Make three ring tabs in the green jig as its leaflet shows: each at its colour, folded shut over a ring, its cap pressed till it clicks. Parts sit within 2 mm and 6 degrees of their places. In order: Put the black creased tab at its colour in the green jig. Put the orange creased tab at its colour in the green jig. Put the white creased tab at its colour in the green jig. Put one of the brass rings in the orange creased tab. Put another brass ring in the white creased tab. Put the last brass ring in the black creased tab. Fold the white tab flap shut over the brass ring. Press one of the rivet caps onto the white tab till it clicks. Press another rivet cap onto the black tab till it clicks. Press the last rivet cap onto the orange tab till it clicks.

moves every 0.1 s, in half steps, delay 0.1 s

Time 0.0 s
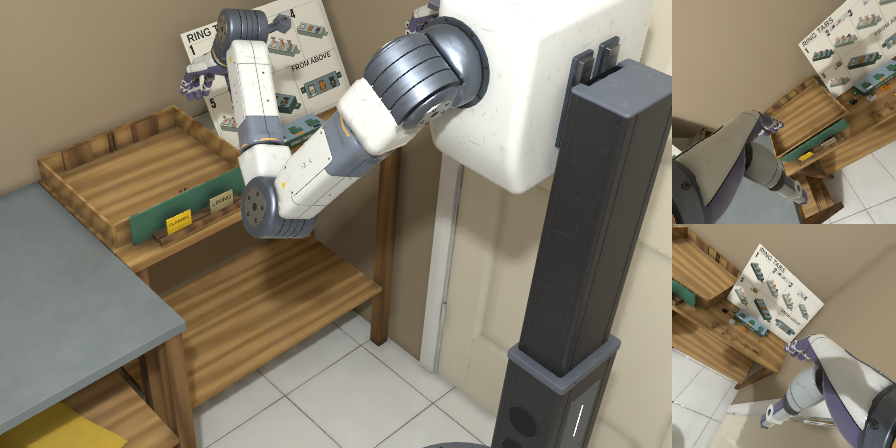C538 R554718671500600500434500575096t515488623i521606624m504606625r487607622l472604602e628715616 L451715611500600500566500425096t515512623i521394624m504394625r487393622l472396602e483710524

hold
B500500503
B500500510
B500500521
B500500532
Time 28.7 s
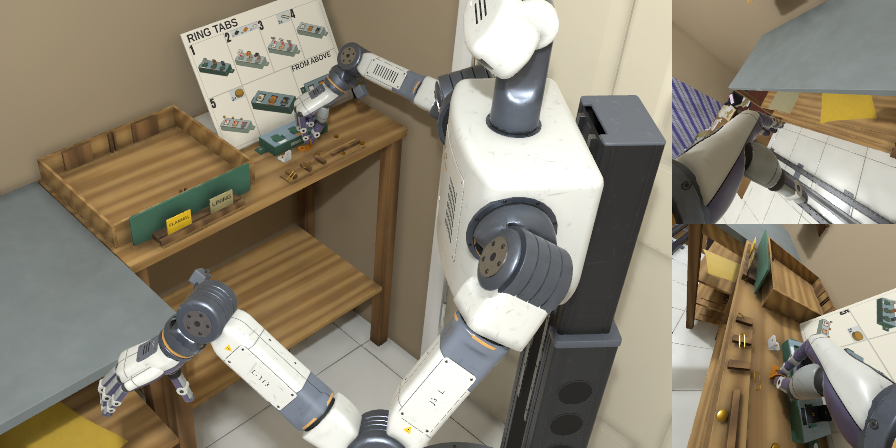C538 R491792701493600497407492464000t515541624i516552626m507545563r490543556l478542551e566738653 L433767477500600500600500505096t515512623i521394624m504394625r487393622l472396602e521762447

hold
hold
hold
Rt501504499i501496499
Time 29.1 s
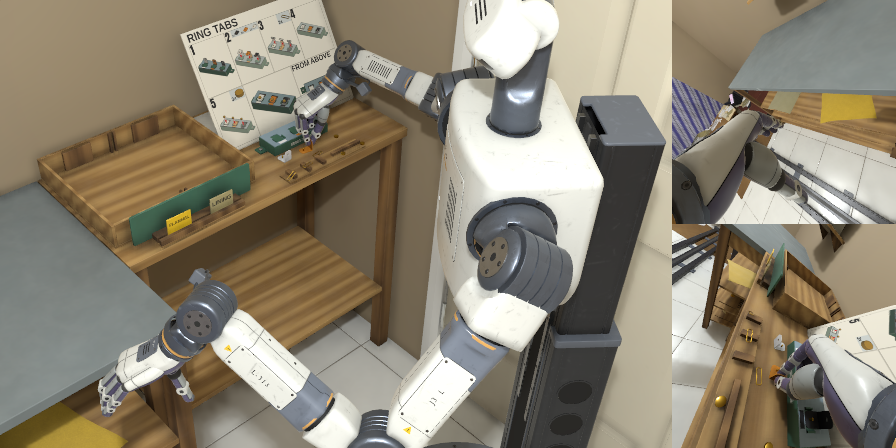C538 R491793701493600496410492458000t515541624i516552626m507545563r490543556l478542551e564737654 L433767477500600500600500505096t515512623i521394624m504394625r487393622l472396602e521762447

Rt500501500i500499500
Rt500498500i500502500
Rt500496500i499504500
Rt500492499i499509499m500499503r500499502l500499501
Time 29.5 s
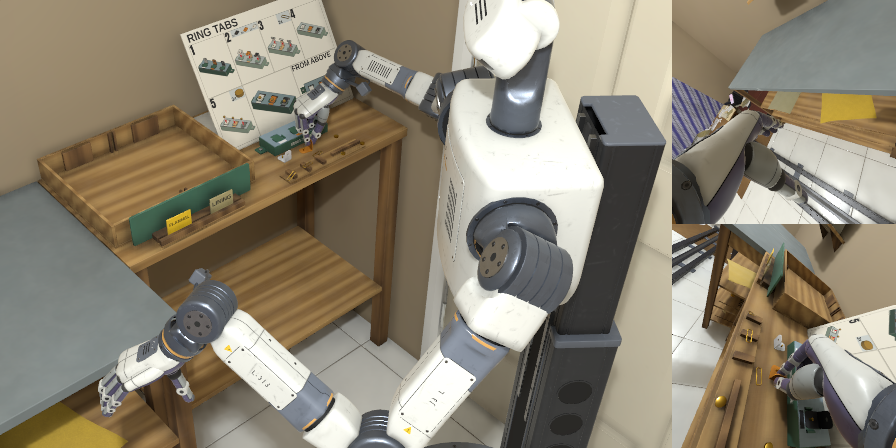C538 R491793701493600496410492458000t515539625i516554626m507545563r490543556l478542551e564737654 L433767477500600500600500505096t515512623i521394624m504394625r487393622l472396602e521762447

Rt500492499m500499505r501496503l501497503
Rt500495500i499505500m500497506r500499505l500499504
Rm500499506r500499503l500499503
R500492500m500500505r500501505l501499506
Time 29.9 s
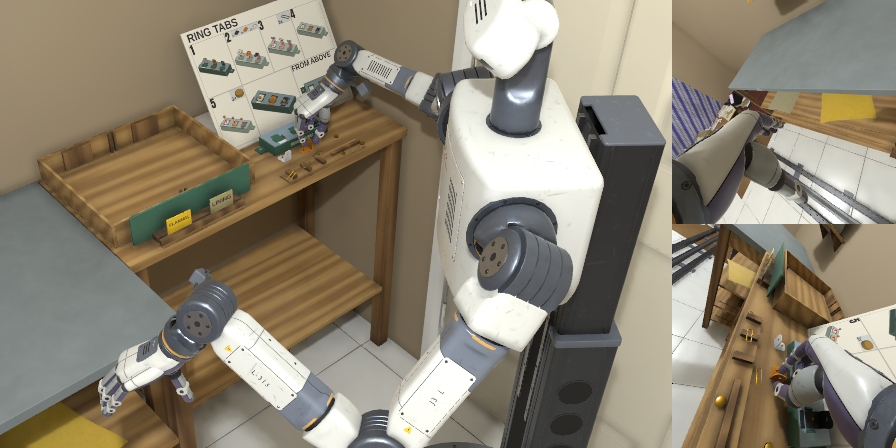C538 R491793701493600496410492458005t515532624i515562626m507542569r490541560l478540554e564737654 L433767477500600500600500505096t515512623i521394624m504394625r487393622l472396602e521762447

R500476500500502500500r500499505
R500470500500512500500m499500502
R500480500500530500500m499500502r500500502
R500494500500552500500r500500501
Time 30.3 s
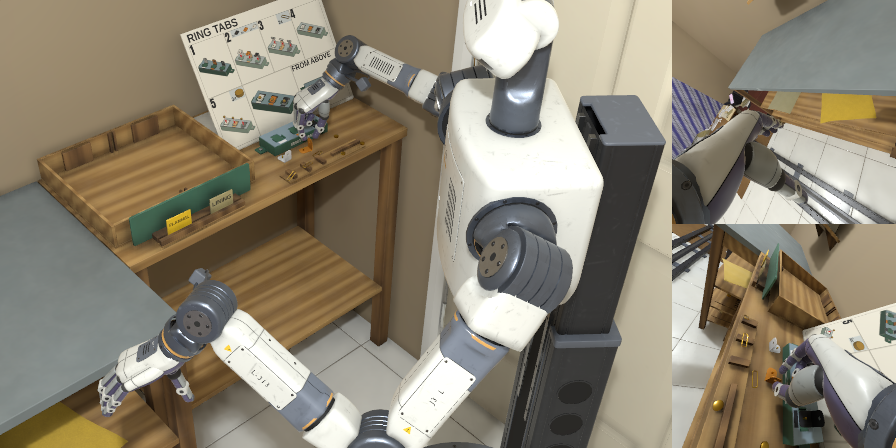C538 R491789701493600497406492467005t515532624i515561626m506543573r490540565l479539559e569738653 L433767477500600500600500505096t515512623i521394624m504394625r487393622l472396602e521762447

R500498500500568500500r500500501
R502496498500578500500
R502496498500582500500
R500496498500584500500
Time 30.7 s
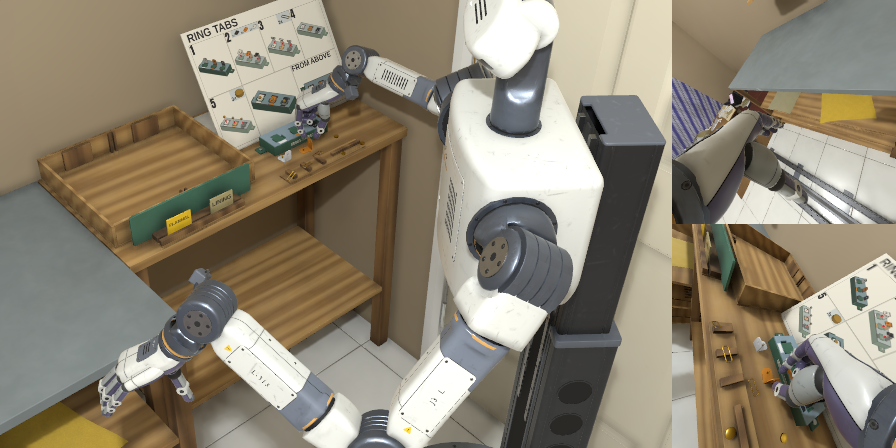C538 R491788701493600501402493517005t515532624i515561626m506543574r490540566l479539559e581743647 L433767477500600500600500505096t515512623i521394624m504394625r487393622l472396602e521762447

R498496498500586502500
R498498498500586500500e499542464
R498498498500584500500
R498498500500586500500
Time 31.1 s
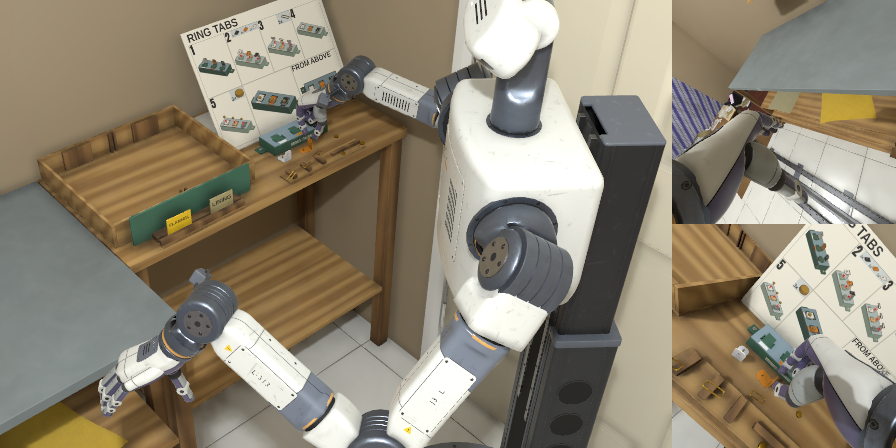C538 R491788701494600504428493569005t515532624i515561626m506543574r490540566l479539559e582751640 L433767477500600500600500505096t515512623i521394624m504394625r487393622l472396602e521762447

R498498500500586500500
R498500500500586498500
R498498500500586498500
R500500500500586496500
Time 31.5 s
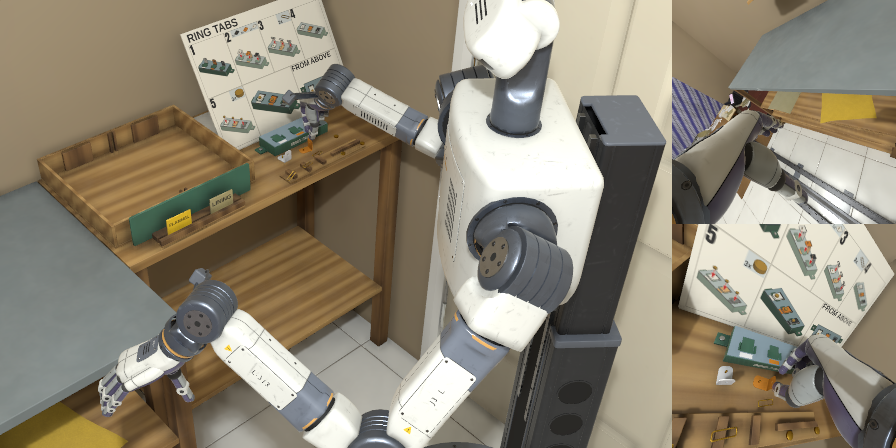C538 R491787701497600507479492597005t515532624i515561626m506543574r490540566l479539559e569759634 L433767477500600500600500505096t515512623i521394624m504394625r487393622l472396602e521762447

R500500498498584496500
R500500498498584498500e403500495
R498498498498586498500
R500498500498586496500
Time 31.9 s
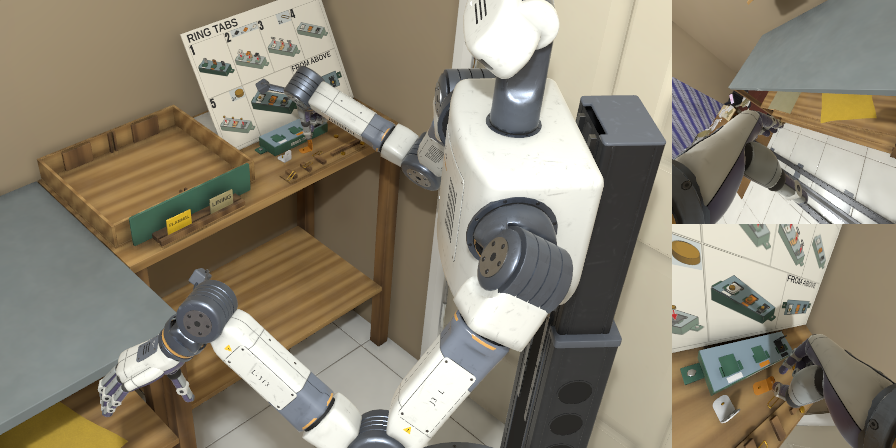C538 R491787701501600507537493593005t515532624i515561626m506543574r490540566l479539559e551760632 L433767477500600500600500505096t515512623i521394624m504394625r487393622l472396602e521762447

R500500500498586496500
R500502500498580496500
R500502498500574498500
R502504498500558498500
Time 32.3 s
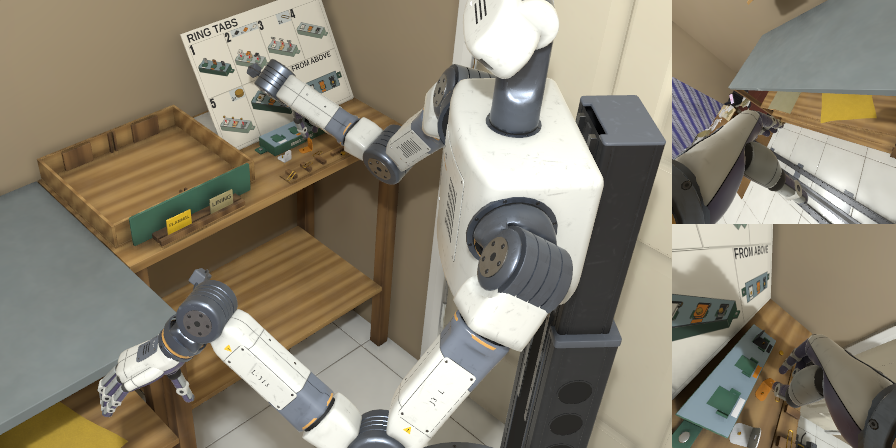C538 R491787701505600505581493559005t515532624i515561626m506543574r490540566l479539559e531755631 L433767477500600500600500505096t515512623i521394624m504394625r487393622l472396602e521762447

R502506498500538498500
R500506500498518500500
R500506500498506500500
hold
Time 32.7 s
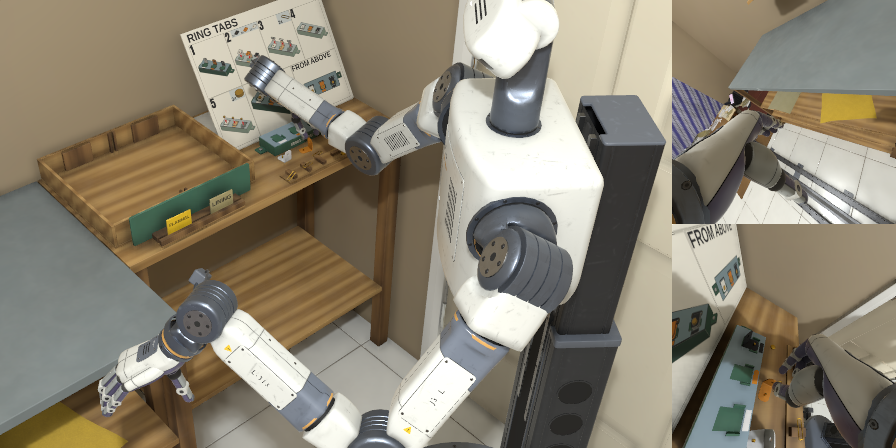C538 R491788701506600503590493544005t515532624i515561626m506543574r490540566l479539559e526751632 L433767477500600500600500505096t515512623i521394624m504394625r487393622l472396602e521762447

R500500500500500500500
hold
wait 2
R500514500500504500500
R500526498500508500500
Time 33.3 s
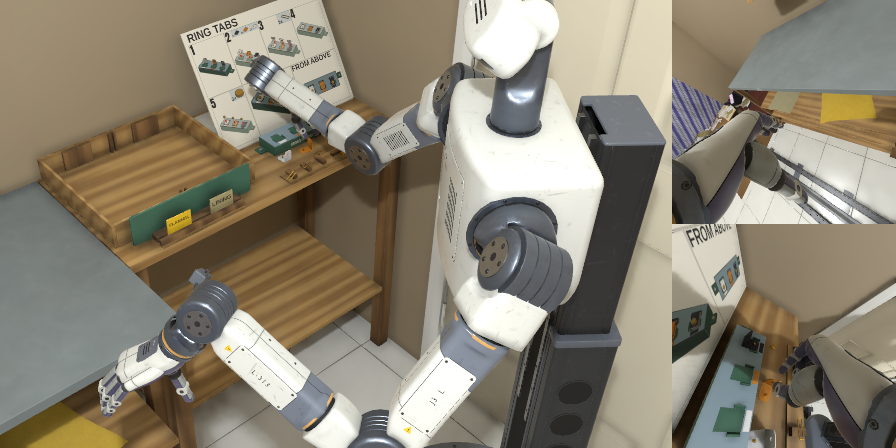C538 R491788701506600503590493543005t515532624i515561626m506543574r490540566l479539559e526751632 L433767477500600500600500505096t515512623i521394624m504394625r487393622l472396602e521762447

R500530498
R500524500
R502514500
hold
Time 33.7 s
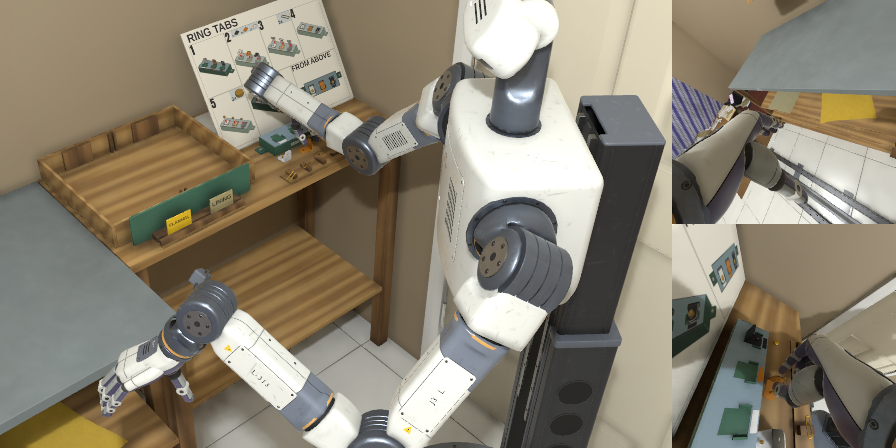C538 R491793701507600503591493540005t515532624i515561626m506543574r490540566l479539559e525751631 L433767477500600500600500505096t515512623i521394624m504394625r487393622l472396602e521762447

hold
hold
Rt500505500i501494500
hold
Rt500505500i501494500
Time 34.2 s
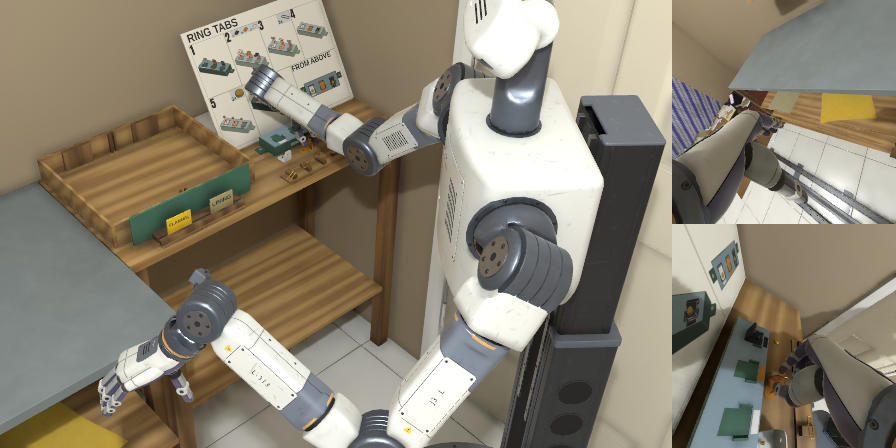C538 R492793701507600503591493540002t515534624i516559626m506543574r490540566l479539559e525751631 L433767477500600500600500505096t515512623i521394624m504394625r487393622l472396602e521762447

Rt500505500i501494500
Rt500504500i501495500
Rt500505500i500496499
Rt500501499i500496499
